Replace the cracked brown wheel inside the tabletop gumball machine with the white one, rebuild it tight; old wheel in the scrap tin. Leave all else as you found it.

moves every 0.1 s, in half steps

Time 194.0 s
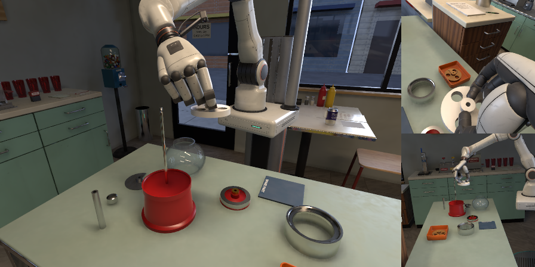C521 R504539378540592504514498401013t525541656i525586656m509564589r486561579l469560572e534449482

R412438483500514500500
R412438483499514502500
R414446484499514502500
R422460487499514502500
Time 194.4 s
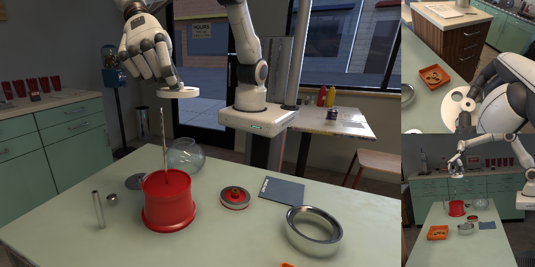C521 R482526373540592499502498400013t525541656i525586656m509564589r486561579l469560572e526453478

R440490488499510502500
R458518492500506500500
R479536497500504500500
R493536500
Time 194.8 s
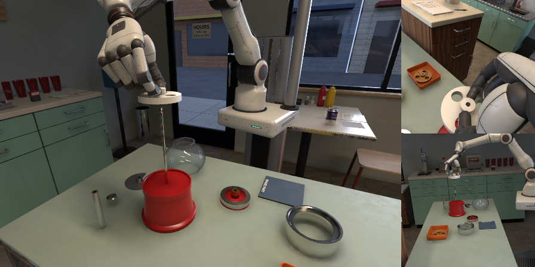C521 R474529371540591498498498400013t525541656i525586656m509564589r486561579l469560572e520457475

R501520503
hold
hold
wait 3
R503498502
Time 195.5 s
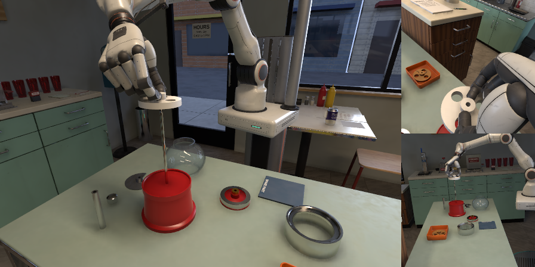C521 R474532371540592497498498400013t525541656i525586656m509564589r486561579l469560572e520457475

hold
hold
hold
R500498500502500501500
R500500500504500500500
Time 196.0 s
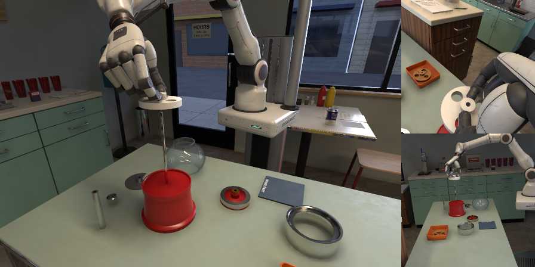C521 R474532371540592497498498400013t525541656i525586656m509564589r486561579l469560572e520457475

R500500500505500499500
R500500500505500499500
R500502500505500499500
R500504500
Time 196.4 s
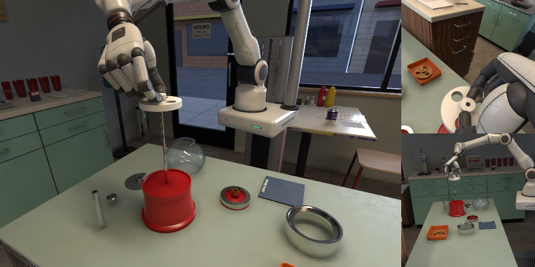C521 R474532371541591501498502400013t525541656i525586656m509564589r486561579l469560572e519459473

R500506500
R501508503
R501510503
R501510503
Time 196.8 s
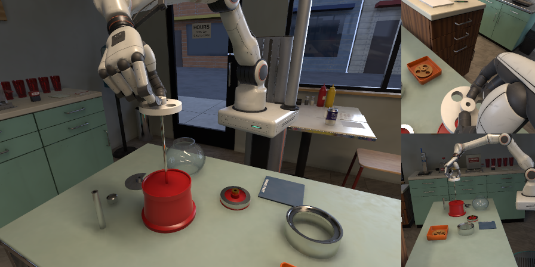C521 R474535370541591502498503400013t525541655i525586656m509564589r486561579l469560572e518459472

R501504503
Rt500515493i502489496
hold
hold
